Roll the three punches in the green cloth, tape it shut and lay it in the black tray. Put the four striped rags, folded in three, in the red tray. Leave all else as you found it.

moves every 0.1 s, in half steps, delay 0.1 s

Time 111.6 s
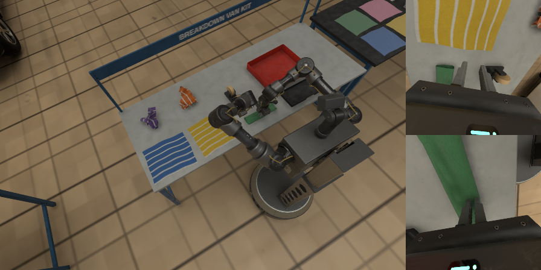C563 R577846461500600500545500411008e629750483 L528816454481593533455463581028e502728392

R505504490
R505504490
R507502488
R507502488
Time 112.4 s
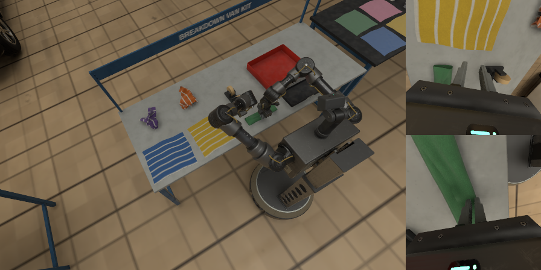C563 R579846458500600500545500411008e629750483 L528816454481593533455463581028e502728392

hold
R500498500
R500494500
R500488500
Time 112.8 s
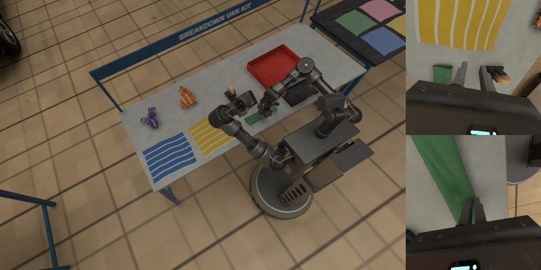C563 R579846458500600500545500411008e629749483 L528816454481593533455463581028e502728392

R499484503
R498486504
R495488508
R492488517
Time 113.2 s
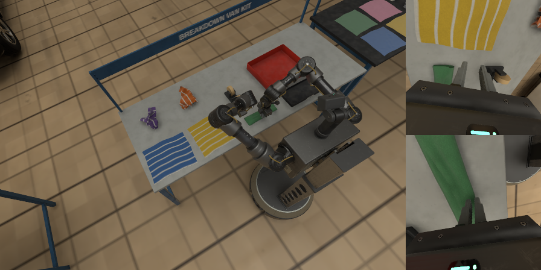C563 R579843458500600500545500411008e629748483 L528816454481593533455463581028e502728392

R487490528502500499500
R485492531
R486494530
R488498526
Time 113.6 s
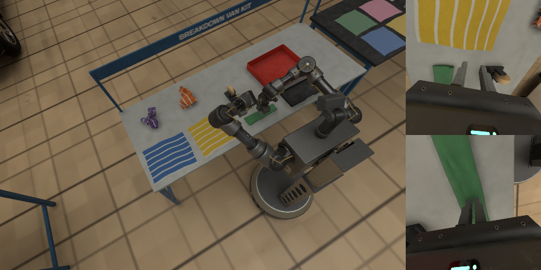C563 R576841464500600500545500411008e629747483 L528816454481593533455463581028e502728392

R491502520
R492506517
R494508516
R497510509
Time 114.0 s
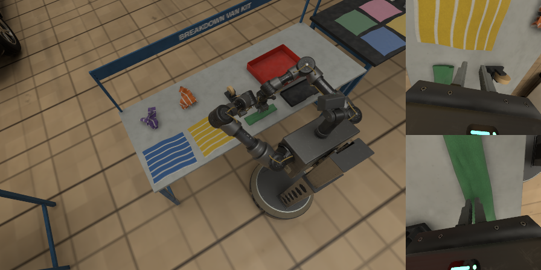C563 R574842468500600500545500411008e629747483 L528816454481593533455463581028e502728392

R499508506
R499504503
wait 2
R500502500
R500506500
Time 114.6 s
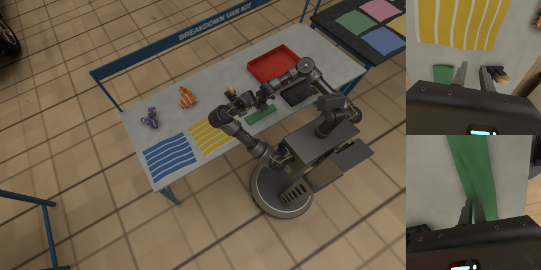C563 R574843469500600500545500411008e629749483 L528816454481593533455463581028e502728392

R498508501
R498508501
R500508500
R500508500
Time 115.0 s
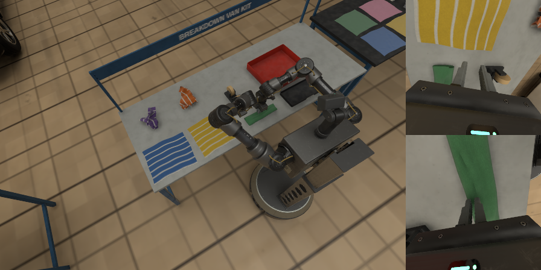C563 R574844469500600500545500411008e628750483 L528816454481593532455463581028e502728392

R500506500
R498506501498500501500
R500508500
R501510502
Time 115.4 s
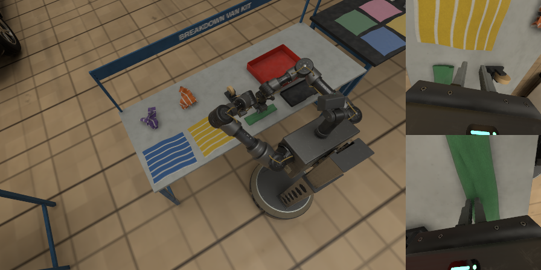C563 R573846469500600500545500411008e628751483 L528816454481593533455463581028e502728392

R500500500
hold
hold
hold
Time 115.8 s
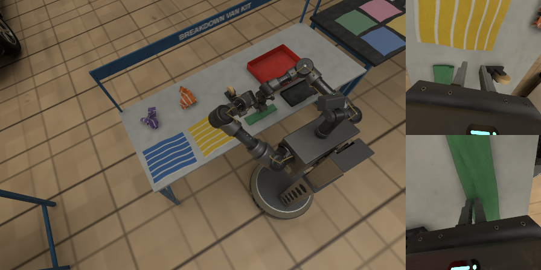C563 R573846470500600499545500411008e628751484 L528816454481593533455463581028e502728392

hold
hold
hold
R502502499
hold
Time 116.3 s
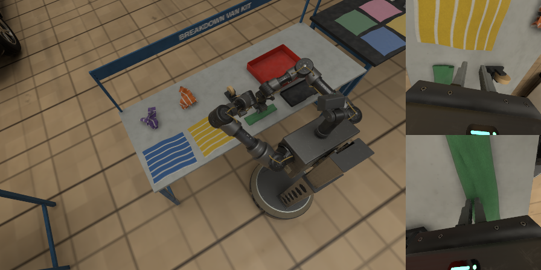C563 R573846470500600500545500411008e628751484 L528816454481593533455463581028e502728392

R503502498
R504502495
R505504492
R503502491
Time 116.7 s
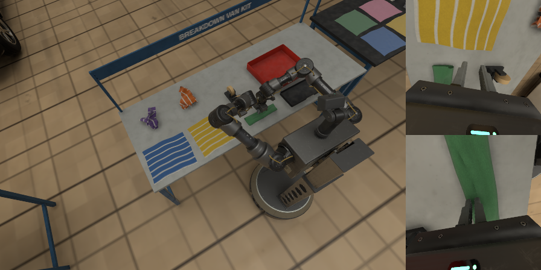C563 R574846469500600500545500411008e628751484 L528816454481593533455463581028e502728392

R505502490
R505504490
R505502490
R506502491
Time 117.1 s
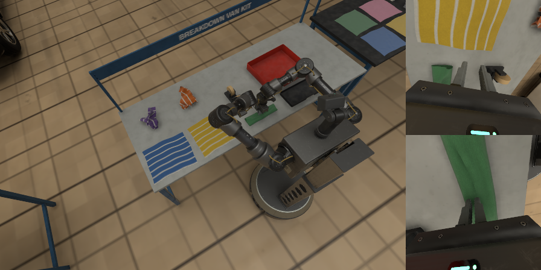C563 R575846467500600500545500411008e629751484 L528816454481593533455463581028e502728392

R505502492
R505502490
R505504490
R505504490
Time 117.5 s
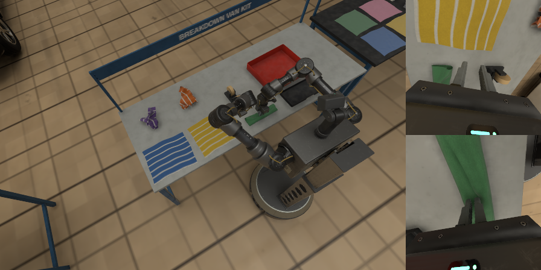C563 R576846465500600500545500411008e629751484 L528816454481593532455463581028e502728392

R505502490
R507502488
R505504490
R505504490
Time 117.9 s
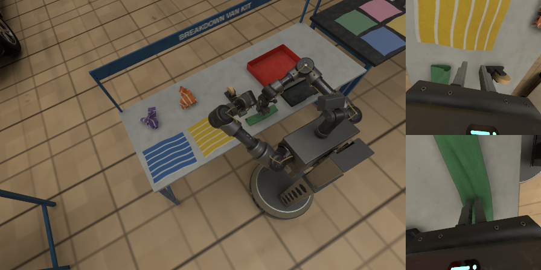C563 R577846463500600500545500411008e629751484 L528816454481593533455463581028e502728392

R505502490
R507502488
R505504490
R505504490
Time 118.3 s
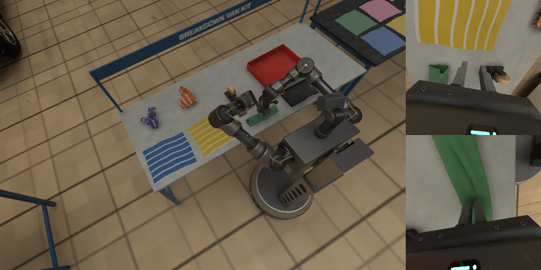C563 R578846461500600500545500411008e629751484 L528816454481593533455463581028e502728392

R505502492
R505502492
hold
hold
